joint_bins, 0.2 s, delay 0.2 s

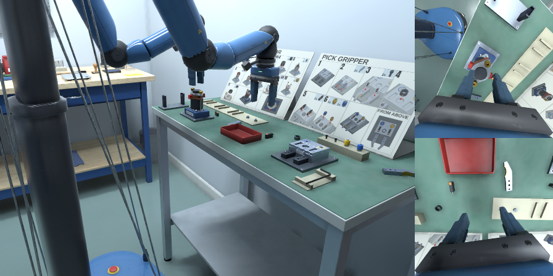R joints -2 24 79 0 -104 0, 581 -201 107, 0 0 -100, -3 100 0, 70. L joints -19 15 101 0 -114 -60, 493 73 148, 3 -1 -100, 98 19 2, 42. Torso joints 843. Base. Camera -318 -892 380, 63 69 -36, 74 -67 1

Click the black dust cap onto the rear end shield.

128 128 129 128 128 128 189 145 139 105 129 135 128 190 128 128 128 128
